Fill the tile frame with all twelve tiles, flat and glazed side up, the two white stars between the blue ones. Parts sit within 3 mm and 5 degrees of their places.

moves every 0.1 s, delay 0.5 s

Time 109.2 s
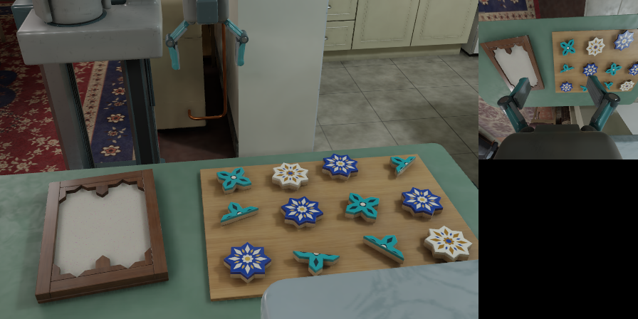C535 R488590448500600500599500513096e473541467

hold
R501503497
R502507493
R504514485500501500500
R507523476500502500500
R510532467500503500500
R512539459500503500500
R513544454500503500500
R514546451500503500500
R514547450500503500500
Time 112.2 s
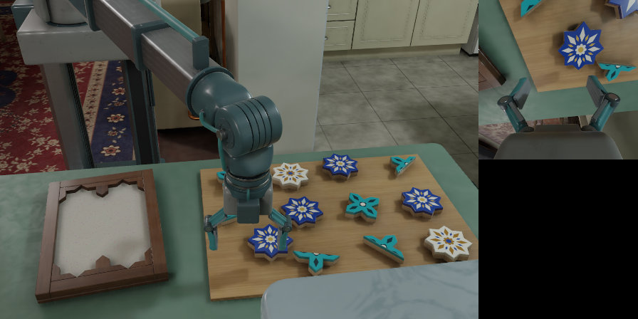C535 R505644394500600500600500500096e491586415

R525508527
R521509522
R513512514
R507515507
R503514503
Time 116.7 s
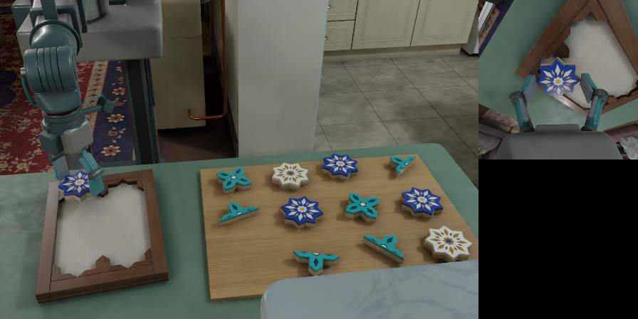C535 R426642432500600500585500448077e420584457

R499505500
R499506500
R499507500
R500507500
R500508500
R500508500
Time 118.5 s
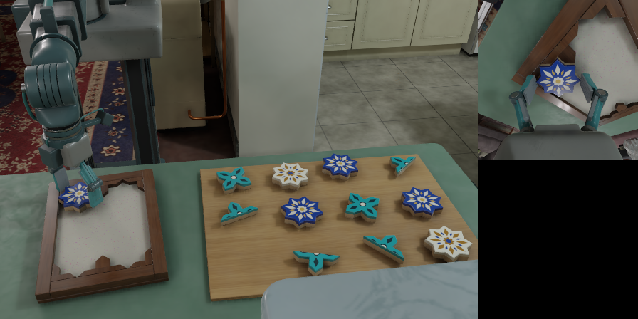C535 R425649433500600500585500447085e419590457

hold
R500493500
R503486500
R516479498500499500500
R533477497500497500506
R551482495500495500500
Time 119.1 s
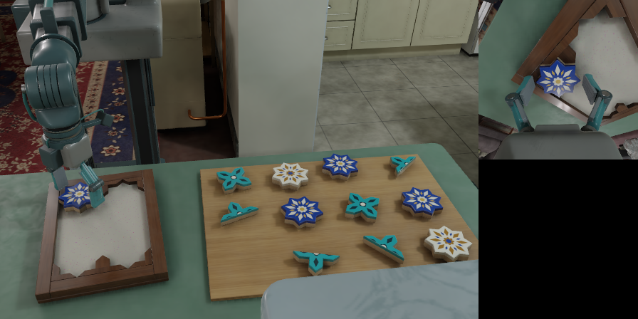C535 R425649433500600500585500447085e419590457

R564488494500494500500
R571494493500494500500
R575498492500493500500
R576499492500493500500
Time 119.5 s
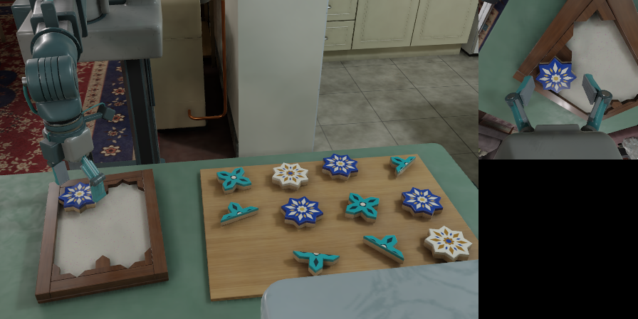C535 R431643432500600500586500449086e423586456

R576500492500493500500
R576500493500494500500
R576500493500494499500
R576500493500493499500
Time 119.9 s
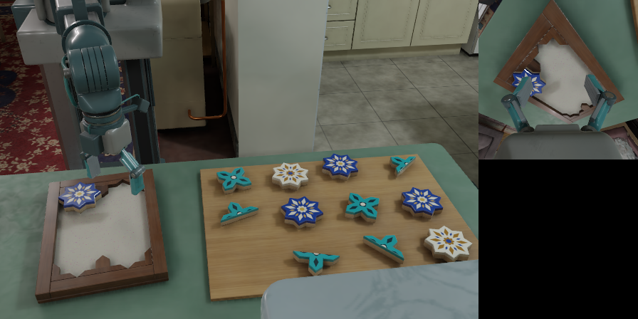C535 R453641430500600500589500455091e441583454

R576500493500493499500
R576500492500493499500
R576500492500493499500
R576501492500493500500
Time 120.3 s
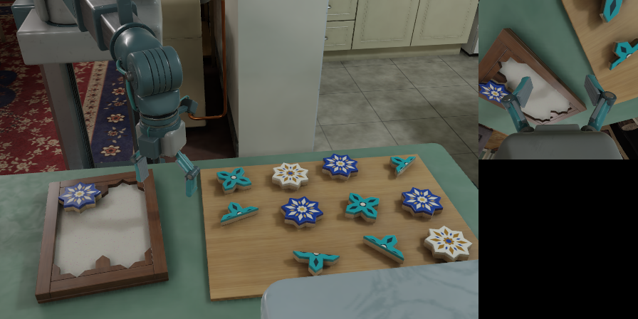C535 R477641428499600500592500461091e462583450

R576502493500494500500
R572504493500494500500
R565506494500494499500
R551508495
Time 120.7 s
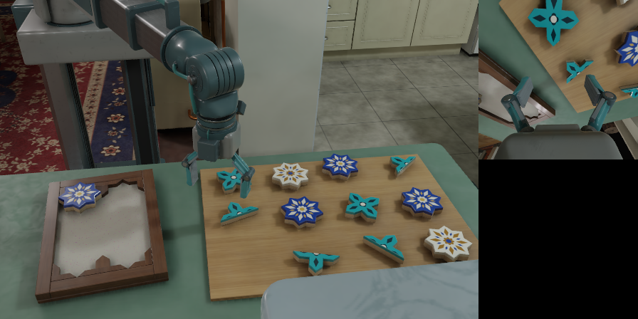C535 R501641426500600500595500469091e483583447

R537508497500497499500
R522505498
hold
hold
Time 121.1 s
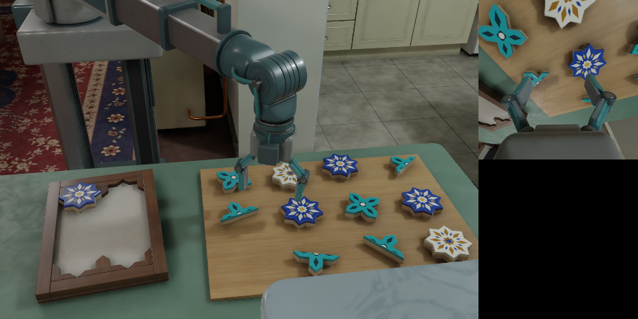C535 R521642425499600500597501474091e504584444

hold
hold
R500508500
R500516499500499500500
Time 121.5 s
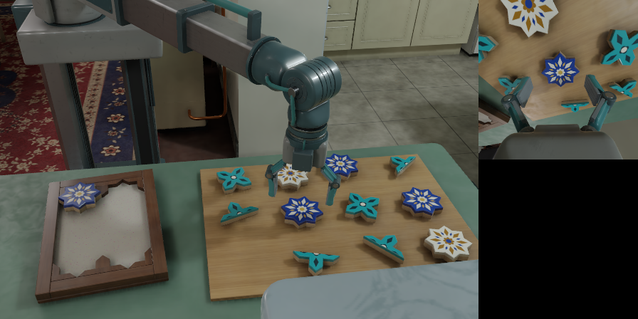C535 R530644424500600500597500477091e513586442

R500520500
R500520500
R500515500
R500510500500500500460
R500505499500500500460
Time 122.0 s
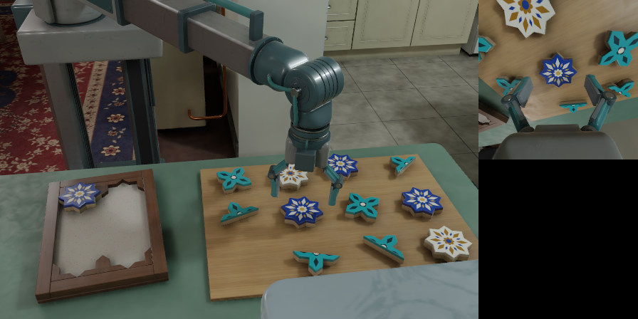C535 R530645424500600500597500477091e513588442

R500501499500500500460
R500500499500500500460
R500500499500500500460
R500500500500500500490
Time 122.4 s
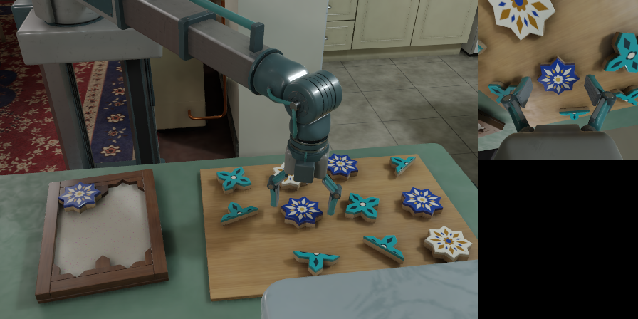C535 R530651424500600500597500478091e513592442

R500500500500500500490
R500500500500500500490
hold
hold
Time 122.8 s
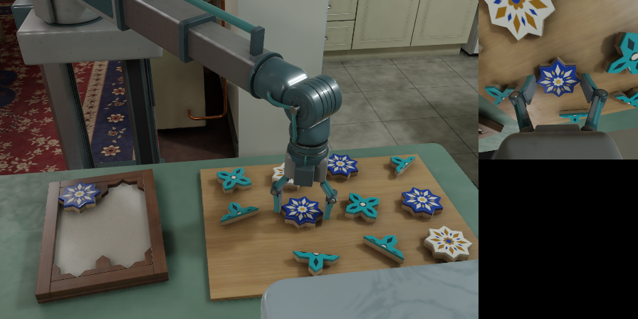C535 R530651424500600500597500478078e513593442

hold
R500493500
R498485499
R490474497500502500500
R478468494500503500500
R461472489500505500500
R446479484500505500500
R435489481500506500500
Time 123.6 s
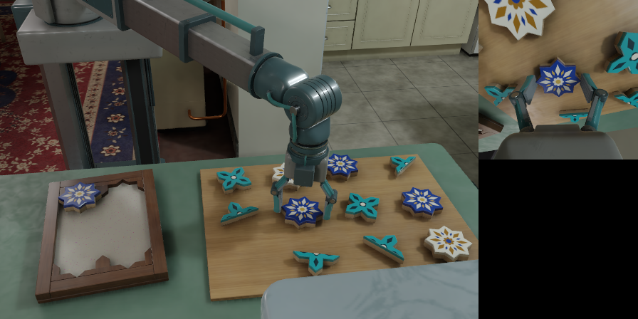C535 R530650424500600500597500478078e513591442

R430495480500506500500
R428498480500507500500
R428499480500507501500
R428499479500507501500
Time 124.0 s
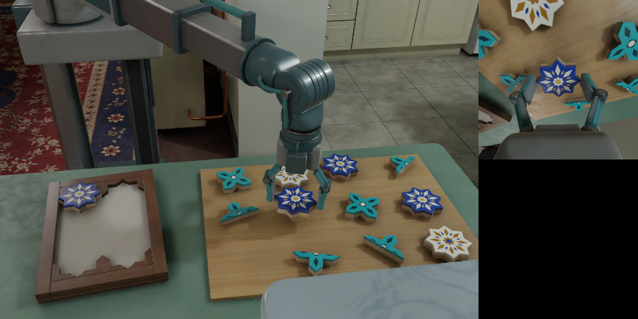C535 R521641421500600500596500473078e504584440

R428500479500507501500
R428500479500507500500
R428500479500507500500
R428500479500506500500
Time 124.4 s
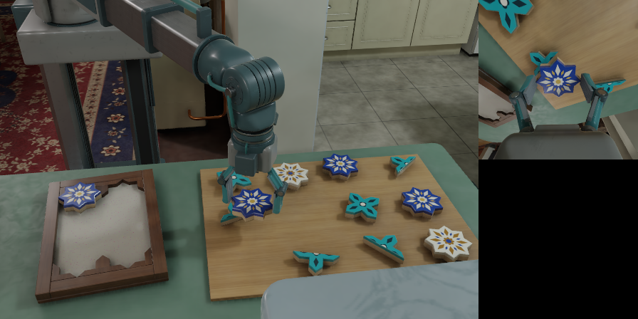C535 R499640414501600500594499467078e484583434

R427500479500506501500
R427501480500507501500
R428502480500507501500
R433504481500506500500
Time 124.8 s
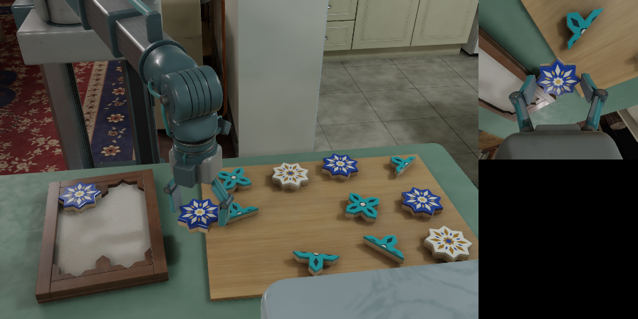C535 R479640407500600500592500461078e464583429

R439507482500506500500
R452508486
R465508490500503501500
R479505495
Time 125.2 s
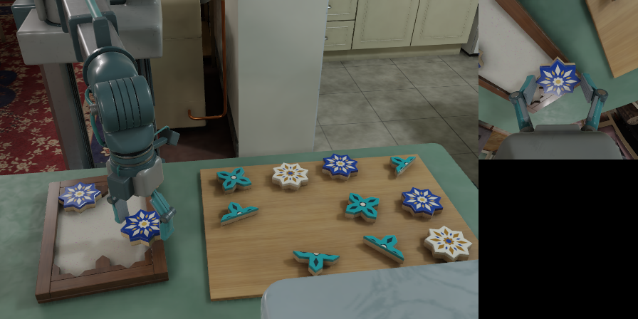C535 R456640400500600500589500454078e445583423

R490503498
R496501499
hold
hold
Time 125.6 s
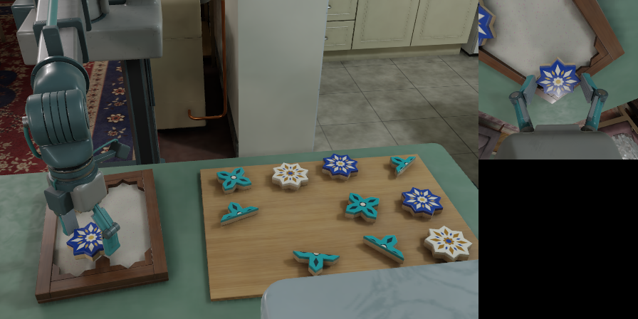C535 R437643394501600500586500449078e430585418

hold
R500500500
R500502500500501500500
R501504500
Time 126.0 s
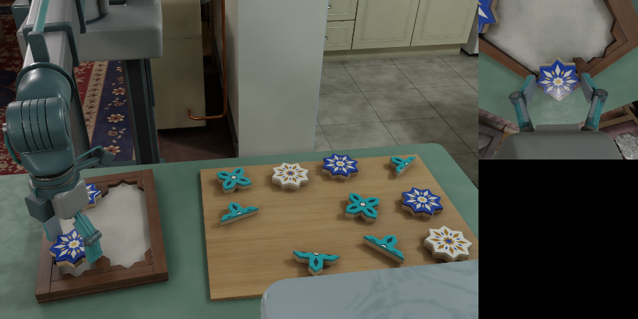C535 R434644394500600500586500448078e429586418

R501506499
R500506500
R500507500
R500507500
R500508500
R500508500
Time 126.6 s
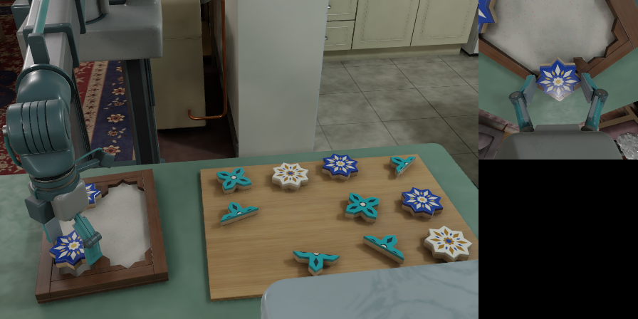C535 R434645393500600500585500447078e429587418

R500508500
R500506500
R500504500500500500510
R500502500500500500507
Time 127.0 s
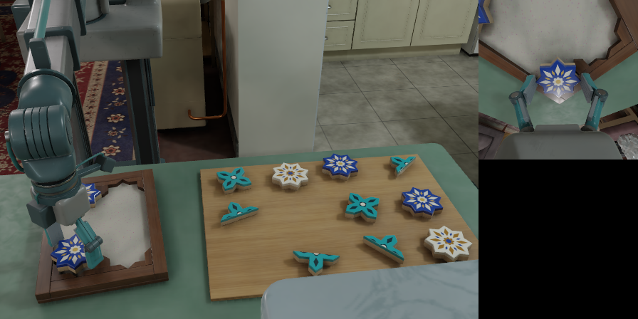C535 R434647393500600500585500447078e429589418

R500500500
hold
hold
hold
